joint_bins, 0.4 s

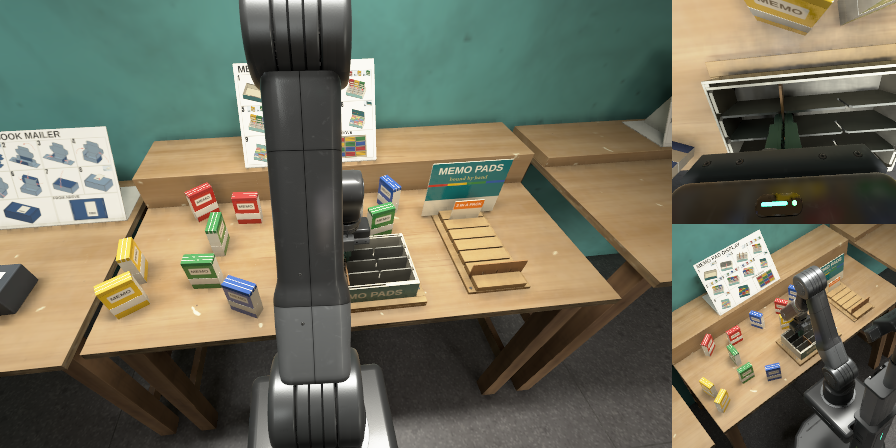R joints 3 35 110 0 35 -3, 430 -88 67, 0 0 -100, 0 -100 0, 2. Torso joints 473. Base. Head -6 44. Camera -87 -9 698, 71 -8 -70, -11 -99 0

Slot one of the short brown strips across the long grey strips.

128 128 128 128 129 128 32 128 128 128 128 128 128
